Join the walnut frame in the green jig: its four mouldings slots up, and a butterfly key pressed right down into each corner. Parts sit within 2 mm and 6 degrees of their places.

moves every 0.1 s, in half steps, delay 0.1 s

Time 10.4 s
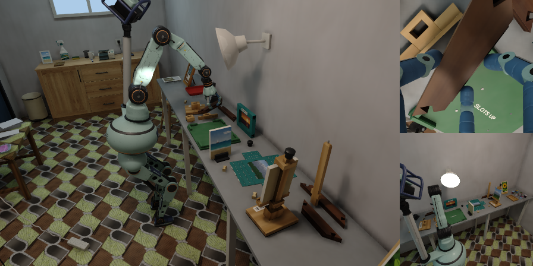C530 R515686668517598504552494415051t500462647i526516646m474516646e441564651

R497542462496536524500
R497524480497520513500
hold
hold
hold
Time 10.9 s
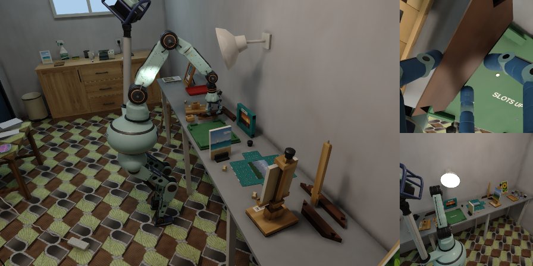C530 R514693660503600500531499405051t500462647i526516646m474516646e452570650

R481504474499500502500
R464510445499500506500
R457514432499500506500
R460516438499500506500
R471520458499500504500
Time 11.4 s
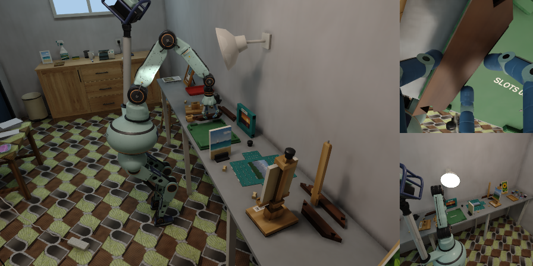C530 R507696649499600499531500405051t500462647i526516646m474516646e450569647

R484522475499500502500
R493520489497500503500
R501518498497500505500
R505514503499500504500
R507510502499500504500
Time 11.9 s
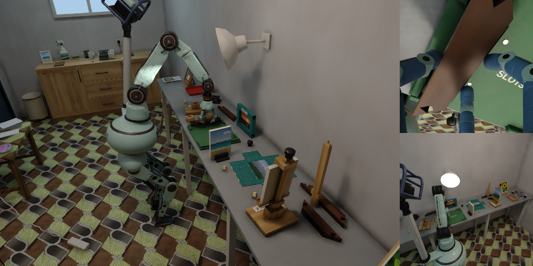C530 R504701644495600498531499405050t500463646i526516646m474515646e453571645

R507506502500500500500t500512497i490496497m510496497
R505504503501498498500
R500506502502500493500
R496510501502502491500t500511497i496493498m504494498
R494508499502500491500i496494498m503495498
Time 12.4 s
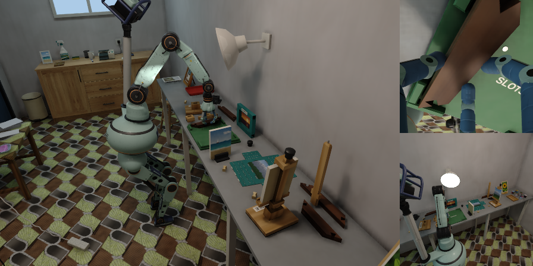C530 R505703645498600499531499405040t500466646i521515644m480515644e455572645

R494508499502500491500
R494508501
hold
R498506500m500494500
hold
R498504500
R498496500500500500500
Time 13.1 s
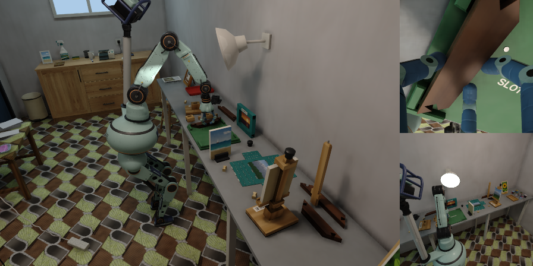C530 R504704645502600500531499405040t500466646i520516644m482516643e453571645

R498486500m500492500
R500472500
R504464499
R523466503496500501500
R545472506493502504500
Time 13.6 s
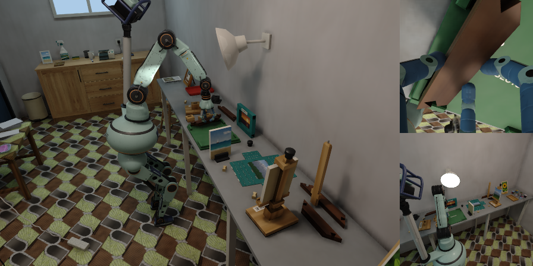C530 R505698645502600499531499405040t500466646i519516644m481515645e450568645

R564482507489502505500
R572488507487502505500
R547494505491502504500
R517498502
Ri499494499m501493498
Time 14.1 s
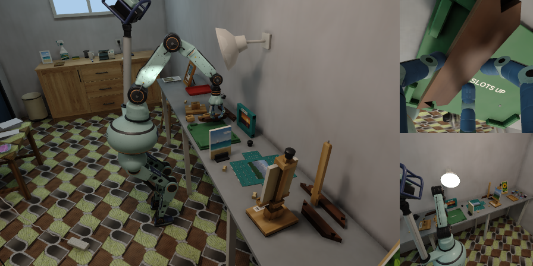C530 R519694647498600491529492405040t500466646i519516644m481514645e456573647

hold
R496500501
R473504498499498504500
R450508496497498511500
R439510496497498513500
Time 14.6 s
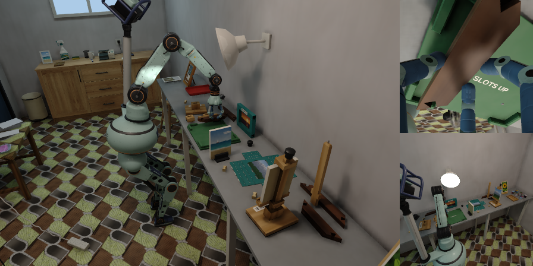C530 R515695646496599490530492405040t500466646i519516644m481514644e456573647

R444514497497498513500
R460518497498498509500i499493498
R477518497499498506500
R489518498499500506500
R500518500499500504500
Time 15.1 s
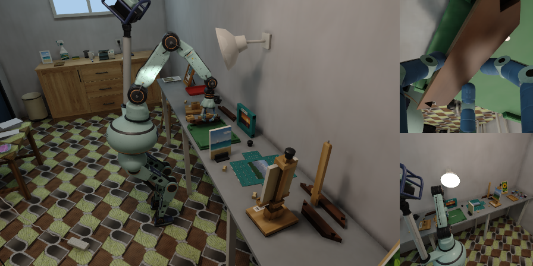C530 R503699645487598488533493406040t500465646i519515644m481514644e455572648

R507514502499500504500
R507510504499498502500
R507506502
R504504501501500498500
R500506502502500493500i500493499m501493498
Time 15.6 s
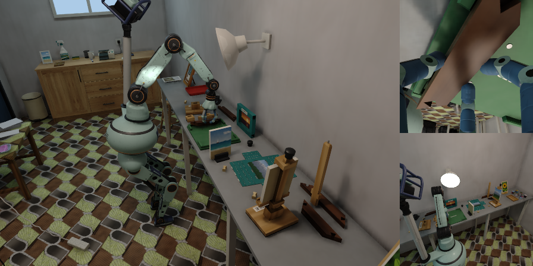C530 R504702646485598487533493406040t500465646i519515644m480514644e458575649

R499510502502500491500
R497510503504502491500
R497508503504502491500
hold
R499502502
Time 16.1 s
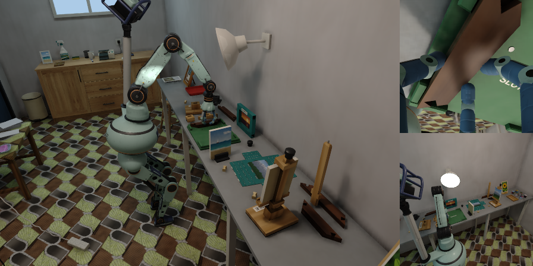C530 R504705646492599490532493406040t500466646i519516644m480514644e457574648

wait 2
R500500500
Rt500512497i501492499
Rt500511497i498494498m503496499
hold
Ri497495498m502496499
Rt500508498i500496500m499497500
Rt500501500i507501502m492501502
Rt500495500i513504502m486505502
Rt500494500i514504502m485505503
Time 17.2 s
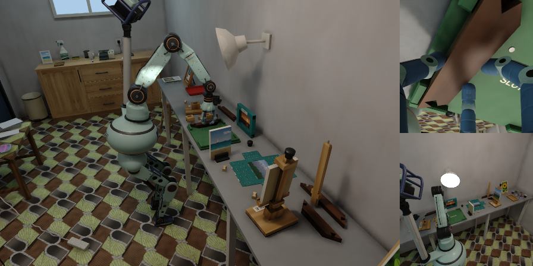C530 R504705646492599490532493405042t500466646i520517645m480515644e457574648

Rt500494500i513503501m488505502
Rt500498500i508502501m495502501
Ri506501501m499500500
Ri505501501
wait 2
R503476505501500496500
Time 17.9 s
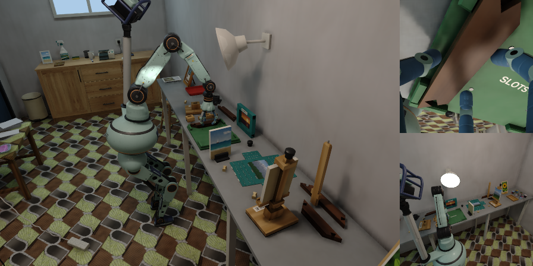C530 R504705646492599490532493406065t500460647i535520646m465520647e457574648

R509452510501496487500t500497500i507503500m497502500
R523438525503490470500i502502500
R541434541507484455500t500497500i500501500
R554444553509478453500i498500500
R562458561508474459500
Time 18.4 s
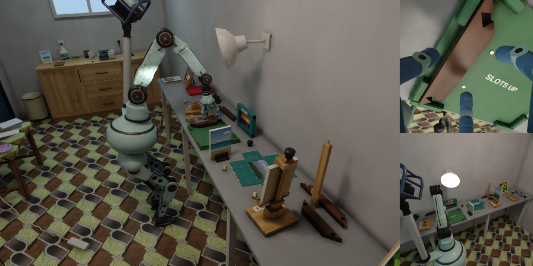C530 R509692651514599493536488408072t500457646i539522647m463521647e445566648

R568474568505472472500
R571486571502470483500
R570498576499470496500
R564506577498470507500
R556516579496472517500
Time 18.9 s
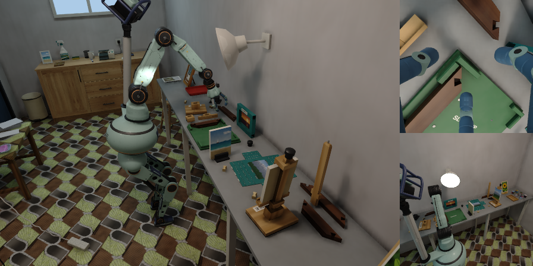C530 R528686670536593503556482419072t500457646i538522647m462522647e446567652

R548526577495474528500
R536532570492478533500
R527532559490482535500
R521526542491488529500
R514518525495494520500
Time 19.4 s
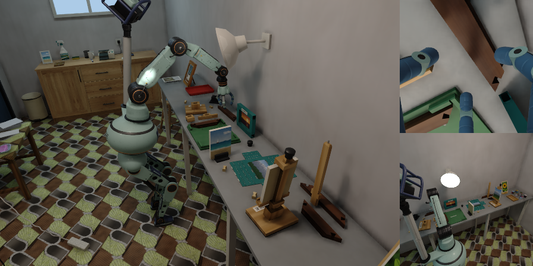C530 R539692690509600502576494435072t500457646i538522647m462522647e464585663

R507508513
R503502503500498502500
hold
hold
hold
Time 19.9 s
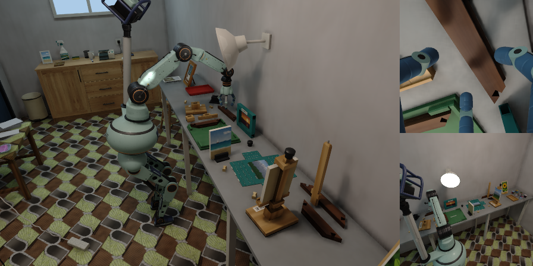C530 R541695693500600500579500438072t500457646i538522647m462522647e469592665

hold
R502524500500502500500
R504546499
R504546499
R502536500
R500530498
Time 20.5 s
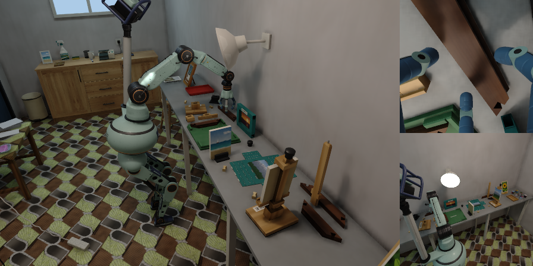C530 R541703693500600500578500438072t500457646i538522647m462522647e472596666

R500526500
R500518500
R500512500
R500508500
R500502500
